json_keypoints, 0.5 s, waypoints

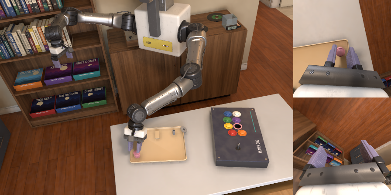R 533 -360 1090, 1 2 -100, 100 7 2, 94. L 765 232 897, 44 8 -89, 19 -98 0, 30. Base. Camera 1331 727 1860, -62 -43 -66, -50 86 -10
{"right": {"points": [531.7, -362.1, 1209.6, 476.6, -364.3, 1088.7, 590.3, -356.0, 1090.5]}, "left": {"points": [712.9, 221.7, 1004.5, 770.2, 207.3, 897.2, 760.7, 256.4, 897.2]}, "base": [0.0, 0.0, 0.000]}

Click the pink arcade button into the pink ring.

{"right": {"points": [531.9, -362.2, 1209.7, 476.8, -364.3, 1088.9, 590.5, -356.0, 1090.6]}, "left": {"points": [713.0, 221.1, 979.7, 770.5, 206.7, 872.4, 761.0, 255.8, 872.4]}}
